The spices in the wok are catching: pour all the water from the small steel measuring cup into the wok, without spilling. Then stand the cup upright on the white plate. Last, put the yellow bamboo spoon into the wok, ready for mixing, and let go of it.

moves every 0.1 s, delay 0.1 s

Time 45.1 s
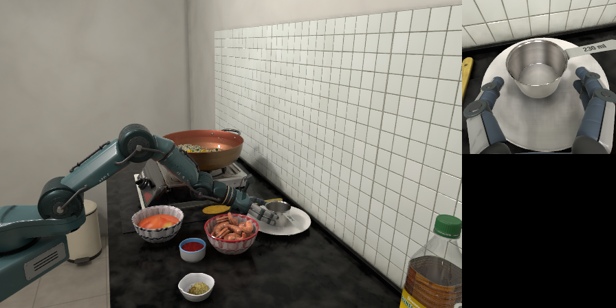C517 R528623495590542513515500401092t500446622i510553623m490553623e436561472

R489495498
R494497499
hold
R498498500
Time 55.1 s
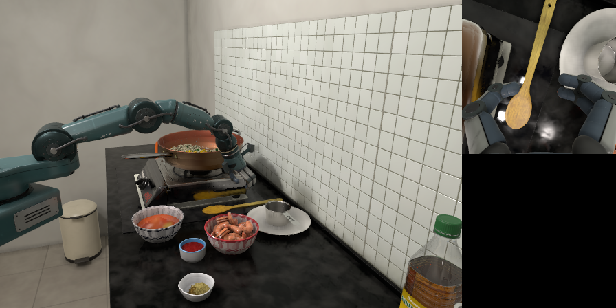C517 R511613520534592519563493422044t500470608i510529609m490529609e440547489

hold
hold
hold
R498502500t500507500i500495500m500495500
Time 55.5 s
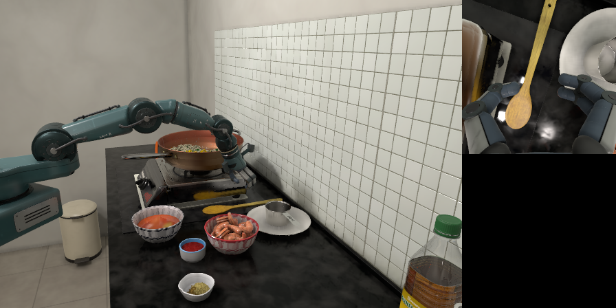C517 R511613520534592519563493422044t500470608i510529609m490529609e440547489

R498506501
R498513502499499499500
R498518504t500499500i500499500m500499500
R497522505499499499500t500502499i500497499m500497499
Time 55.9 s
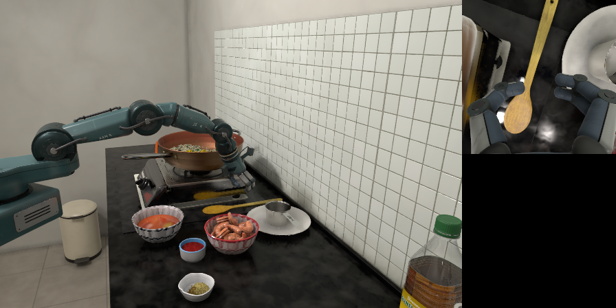C517 R511618522534592518563492423034t500476608i510524609m490524609e440550490

R497524505498500499500t500498500i500499500m500499500
R497523504t500503499i500495499m500495499
R498519503t500501501i500499501m500499501
R498515501500499500500t500504499i500497499m500497499
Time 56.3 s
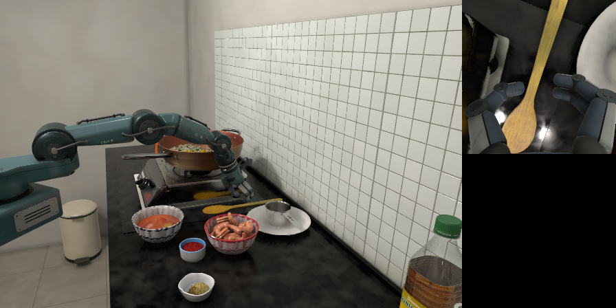C517 R511628524535592517563490423030t500477608i510521608m490521609e440558492

R498512500t500500501i500501501m500501501
R498507499
R499504499
Rt500499500
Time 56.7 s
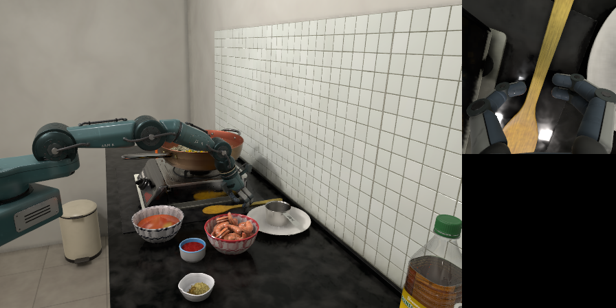C517 R510632524534592517564490424030t500477608i510522609m490522609e441561492

hold
hold
R498499500
R498500500
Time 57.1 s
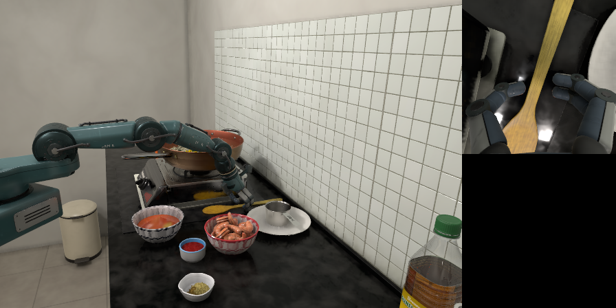C517 R510632524534592517564490424031t500477608i510522609m490522609e441561492

hold
R499501499
R499501499
R498501499
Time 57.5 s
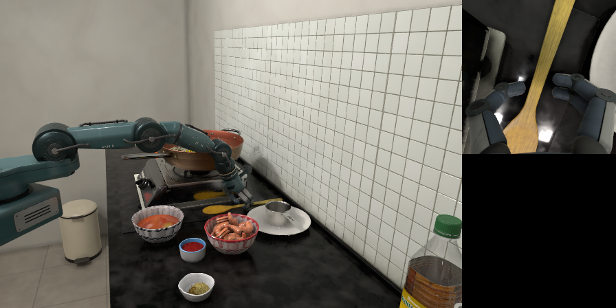C517 R511633524534592517564490424031t500477608i510522609m490522609e441562491

R498501499
R498501499
R498502499
hold
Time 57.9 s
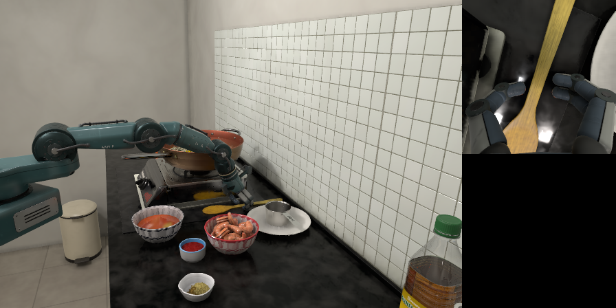C517 R510633524535592517564490424031t500477608i510522609m490522609e441562492

hold
Rt500505501i500495500m500495500
hold
R499501499i500495500
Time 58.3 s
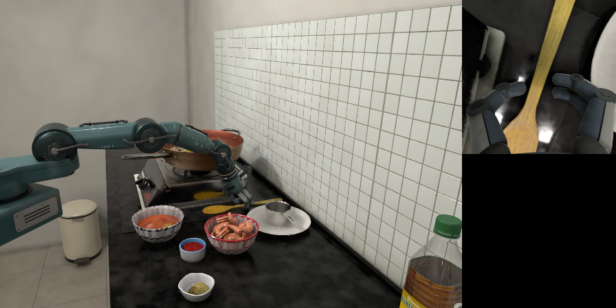C517 R510633524535592517564490424025t500480608i510519609m490520609e441562492

Rt500503500i500495500m500495500
Ri500495500m500495500
Rt500502500i500495500
R498501500t500502500i500495500m500496501
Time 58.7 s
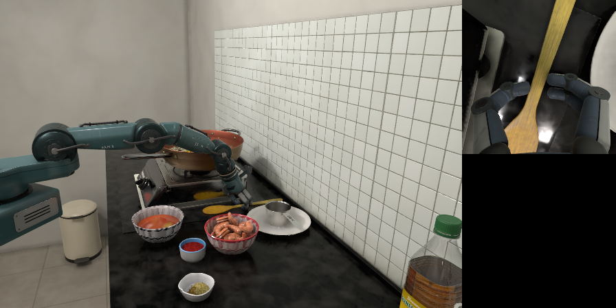C517 R511633524535592517564490424017t500483608i510514609m490515608e441563491

Rt500503500i500495500m500496501
Rt500503500i500495500m500496501
Rt500504500i500495500m500496501
Rt500504500i500495500m500496501
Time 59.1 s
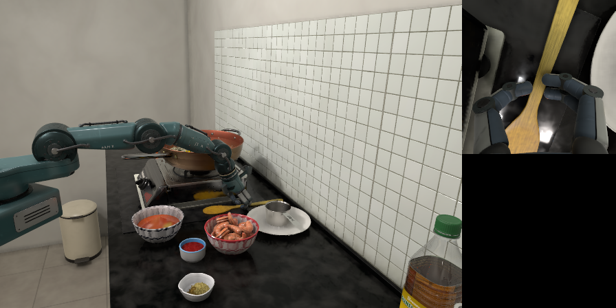C517 R510633524535592517564490424010t500486608i510509609m490512608e441563492

Rt500499500i500495500m500501501
Rt500501499i500499499m500499500
Rt500503497i500499498m500498499
hold
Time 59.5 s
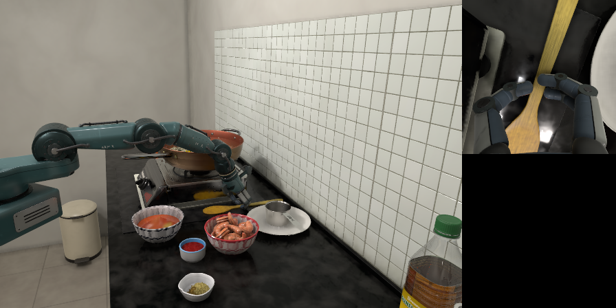C517 R510633524535592517564490424008t500486608i510505609m490512608e441563492

Rt500504498i500499499m500497500
hold
Rt500503499
hold
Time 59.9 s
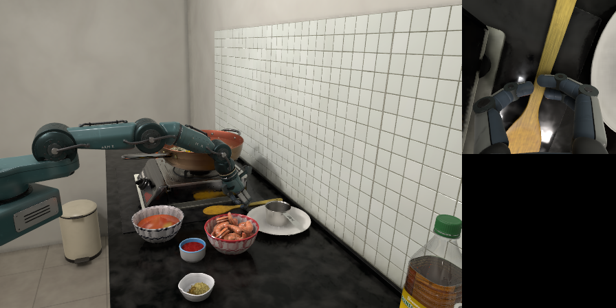C517 R510633524535592517564490424007t500487608i510505608m490512608e441563492

hold
R499499499
R499496499
R499492499t500503499i500499500m500495499
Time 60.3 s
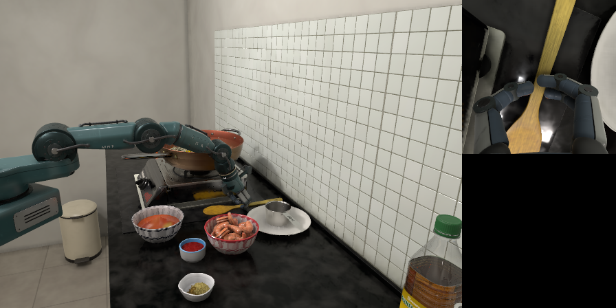C517 R510633524534592517564490424007t500487608i510504608m490512609e441562492

R499489499t500502499i500500501m500496498
R499488498t500501500
R499487497
R499486497
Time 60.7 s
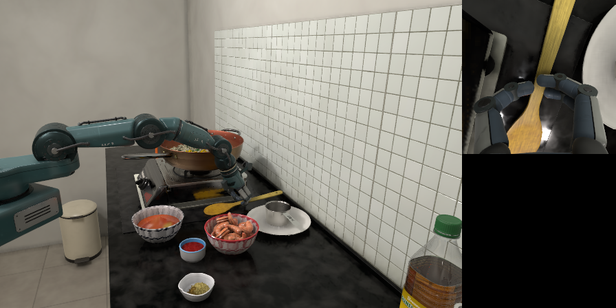C517 R511628523535592517564490424007t500487608i510504608m490512609e441558491

R499485497
R499485497
R499486497
R499489497
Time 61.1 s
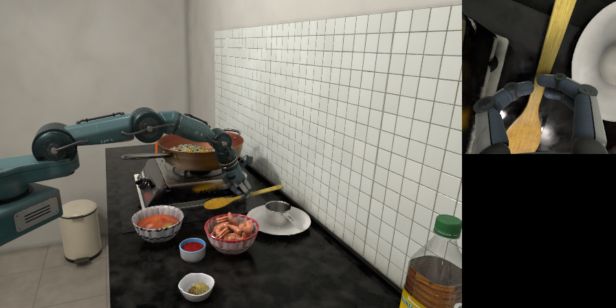C517 R511622522535592517564490424007t500487608i510504608m490512609e440554491

R499493498
R498496499
hold
hold
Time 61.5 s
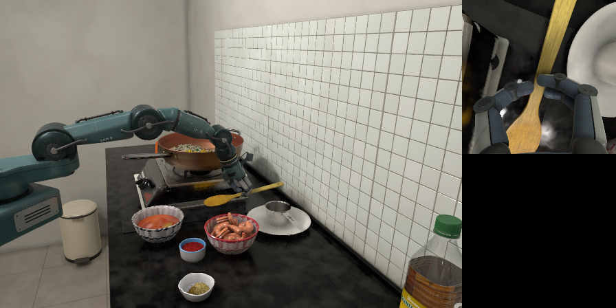C517 R511621522534592517564490424007t500487608i510504608m490512609e440552491

hold
hold
hold
hold
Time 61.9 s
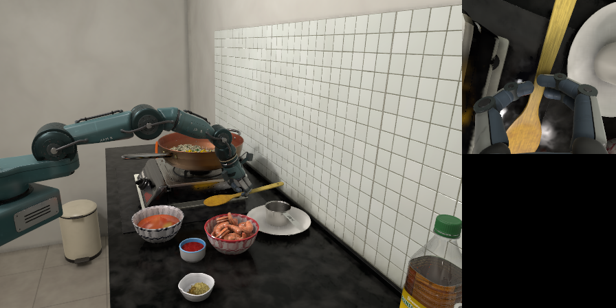C517 R511621522534592517564490424007t500487608i510504608m490512609e440552491

hold
hold
hold
hold
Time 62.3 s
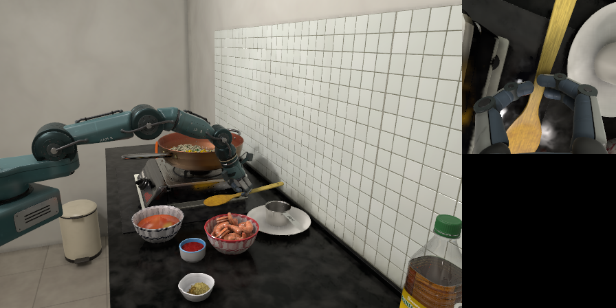C517 R511621522534592517564490424007t500487608i510504608m490512609e440552491

hold
hold
hold
hold
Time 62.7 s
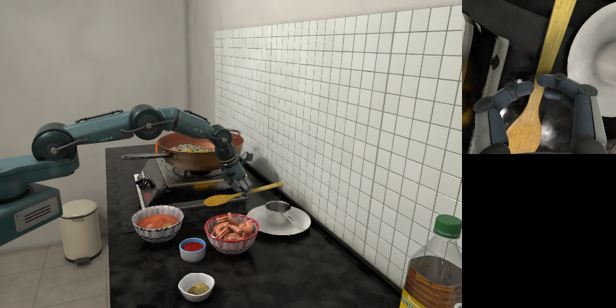C517 R511621522534592517564490424007t500487608i510504608m490512609e440552491

hold
hold
hold
hold
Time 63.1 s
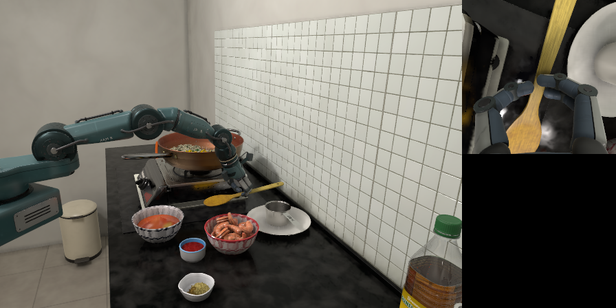C517 R511621522534592517564490424007t500487608i510504608m490512609e440552491

hold
hold
hold
hold
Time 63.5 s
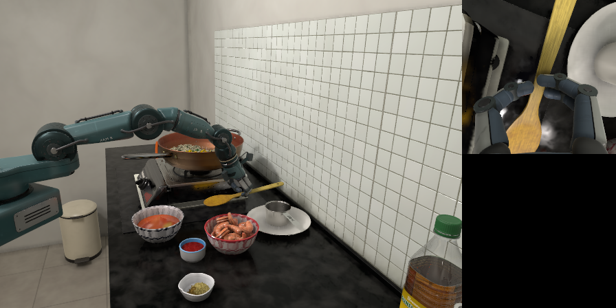C517 R511621522534592517564490424007t500487608i510504608m490512609e440552491

hold
hold
hold
hold
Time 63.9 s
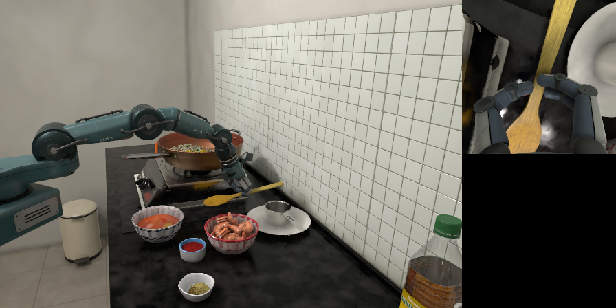C517 R511621522534592517564490424007t500487608i510504608m490512609e440552491

hold
hold
hold
hold
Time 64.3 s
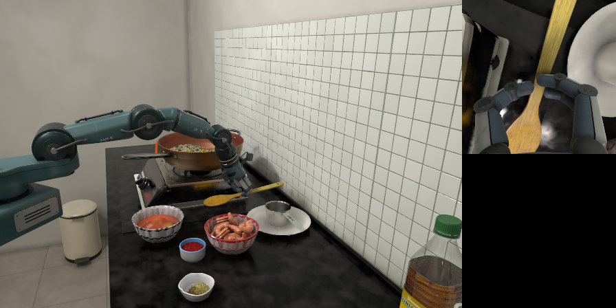C517 R511621522534592517564490424007t500487608i510504608m490512609e440552491

hold
hold
hold
hold
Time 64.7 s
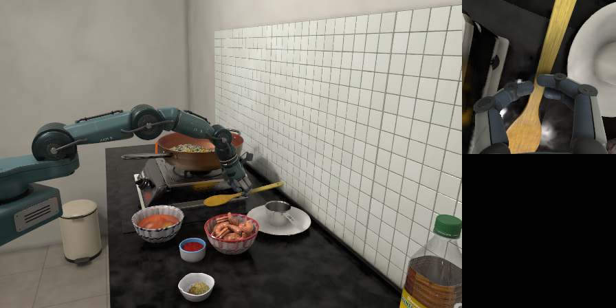C517 R511621522534592517564490424007t500487608i510504608m490512609e440552491

hold
hold
hold
hold
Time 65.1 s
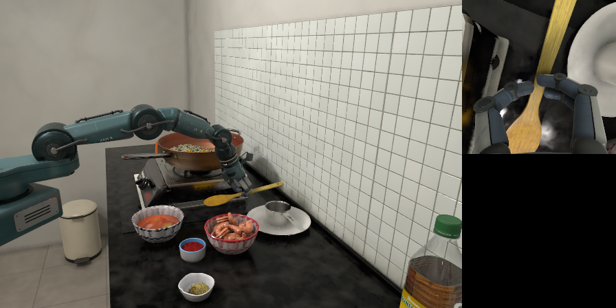C517 R511621522534592517564490424007t500487608i510504608m490512609e440552491

hold
hold
hold
hold
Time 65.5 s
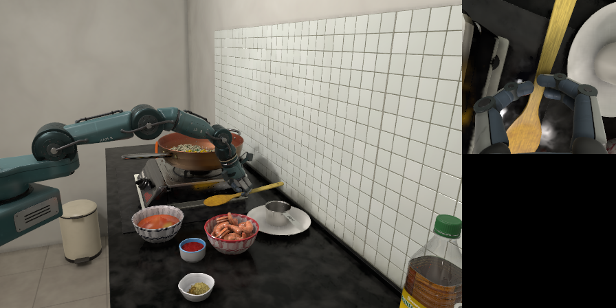C517 R511621522534592517564490424007t500487608i510504608m490512609e440552491

R498497499
R498494498
R497490497
R495486496
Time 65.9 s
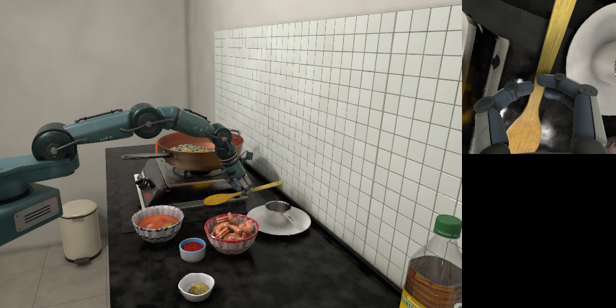C517 R510618521535592517564490424007t500487608i510504608m490512609e440550490

R494480495500500499500
R493476494
R492471494500500499500
R492467494500500499500
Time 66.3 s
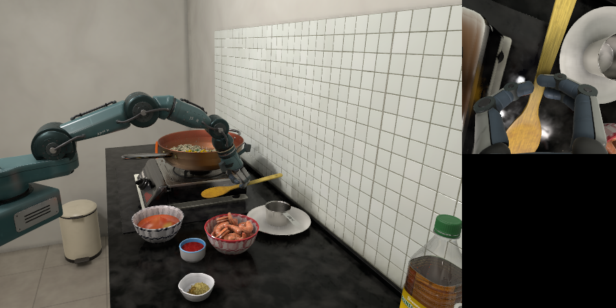C517 R508608519536592517564489424007t500487608i510504608m490512609e436541489

R492464494501500499500
R491462495501500499500
R490460495
R490459497500500498500
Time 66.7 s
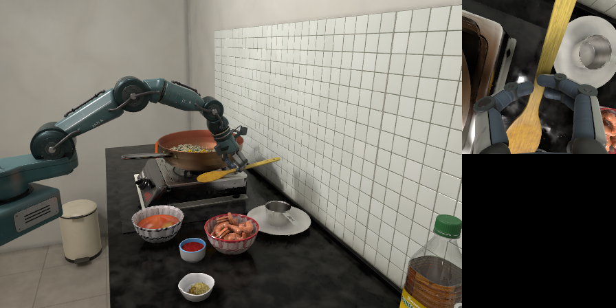C517 R505593517537591518564489424007t500487609i510504608m490512609e431530487

R491459500501500498500
R491461503501500498500
R490465508501500498500
R488470513501500497500
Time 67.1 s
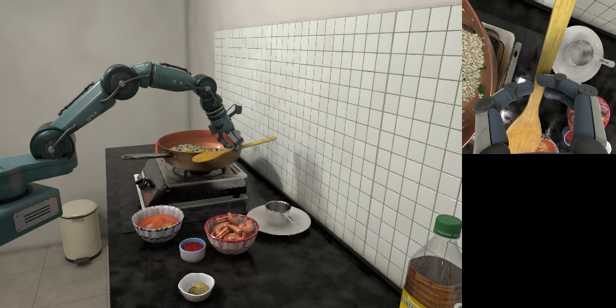C517 R502577519540590519563488424007t500487609i510504608m490512609e425523487

R487477520501500497500
R487482525501500497500
R487488531501500496500
R487494534502500496500
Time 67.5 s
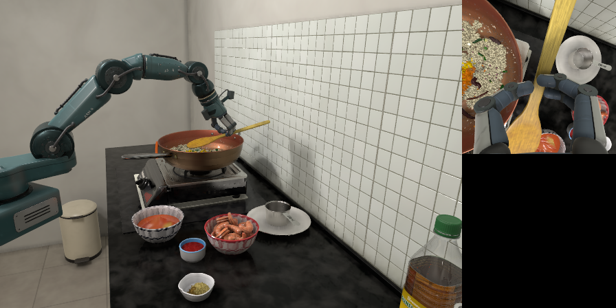C517 R497569529545587521563486423007t500487609i510504608m490512609e420521492

R487499536502500497500
R487502537501500497500
R488504536501500497500
R488506536501500497500
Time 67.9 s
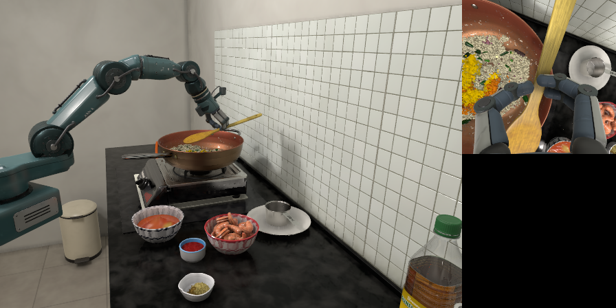C517 R491570546548585522562485423007t500487609i510504608m490512609e416523500

R489509534501500497500
R490510533
R492511530501500498500
R493514525
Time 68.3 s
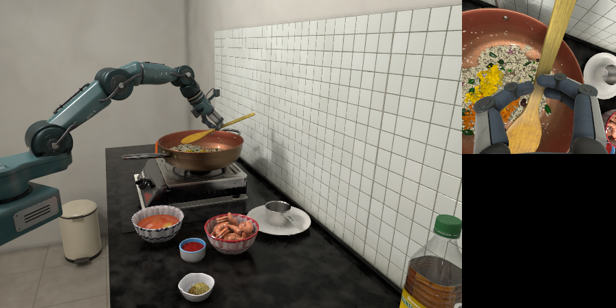C517 R487574560551583523561483423007t500487609i510504608m490512609e415530509

R494516521501500499500
R495517517
R497517512
R499517507
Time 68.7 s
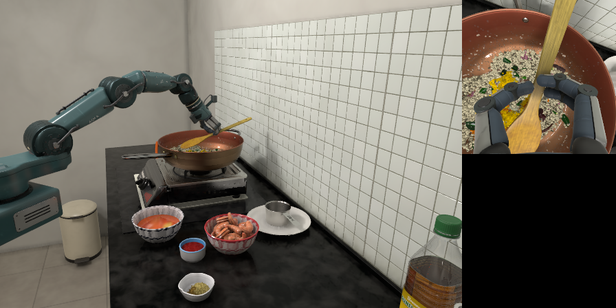C517 R485582568552582523561483423007t500487609i510504608m490512609e415536514

R500517503
R500515501
R499512500
R499510499
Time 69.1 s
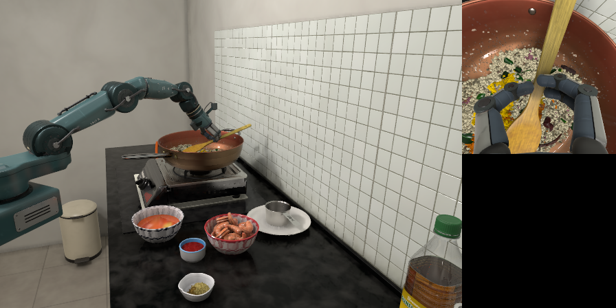C517 R485589570552582523561484423007t500487609i510504608m490512609e415539515

R499507499
R499505499
R499503499
hold
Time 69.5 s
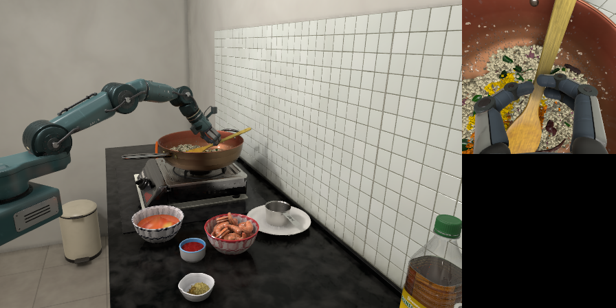C517 R485591570552582523561484423007t500487609i510504608m490512609e415540516

R500500498
hold
hold
hold
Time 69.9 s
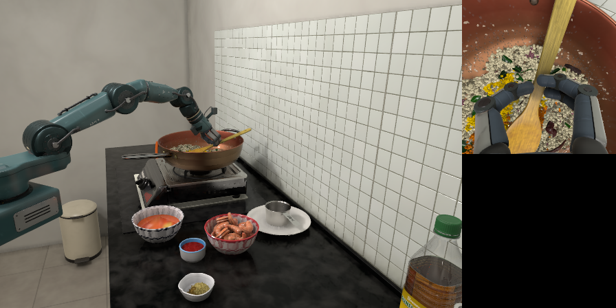C517 R486592570552582523561484423007t500487609i510504608m490512609e415540516

hold
hold
hold
R499500498
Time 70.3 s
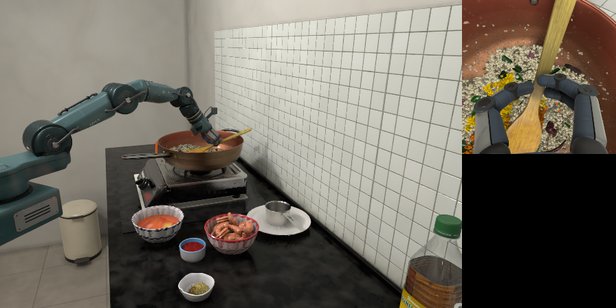C517 R486591570552582523561484423007t500487609i510504608m490512609e415540516

hold
R500499498
hold
hold
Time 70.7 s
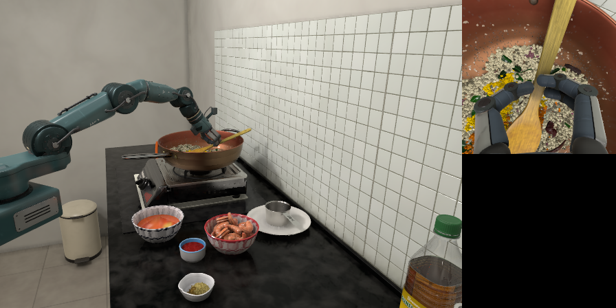C517 R486592570552582523561484423007t500487609i510504608m490512609e415540516

hold
hold
hold
hold
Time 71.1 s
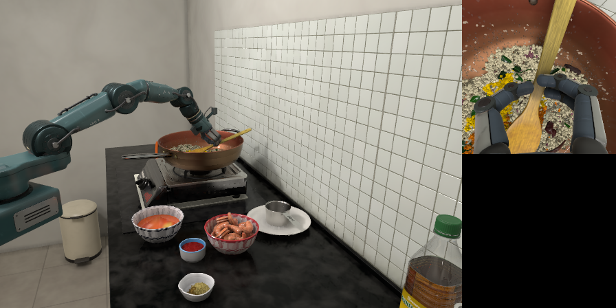C517 R486592570552582523561484423007t500487609i510504608m490512609e415540516

hold
hold
hold
hold
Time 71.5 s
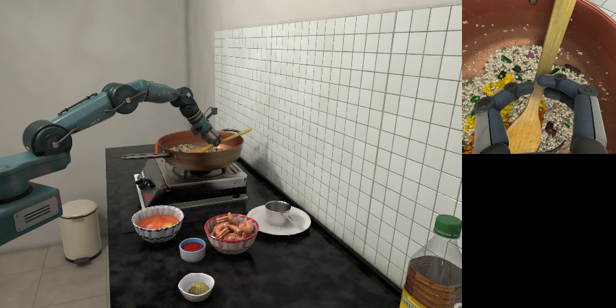C517 R486592570552582523561484423007t500487609i510504608m490512609e415540516

hold
hold
hold
hold
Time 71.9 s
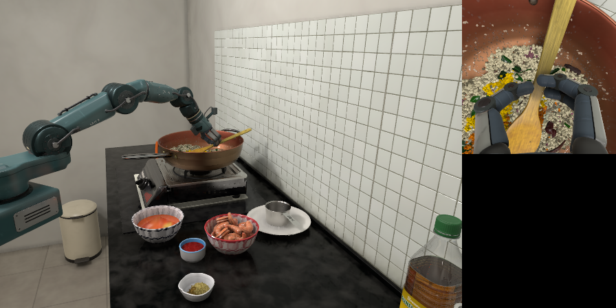C517 R486592570552582523561484423007t500487609i510504608m490512609e415540516

hold
hold
hold
hold
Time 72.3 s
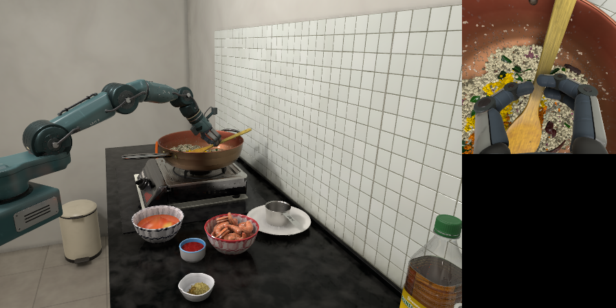C517 R486592570552582523561484423007t500487609i510504608m490512609e415540516

hold
hold
hold
hold
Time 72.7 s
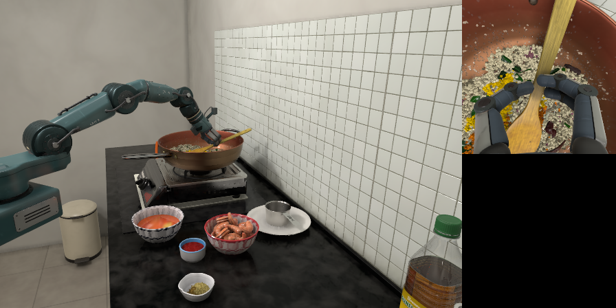C517 R486592570552582523561484423007t500487609i510504608m490512609e415540516

hold
hold
hold
hold
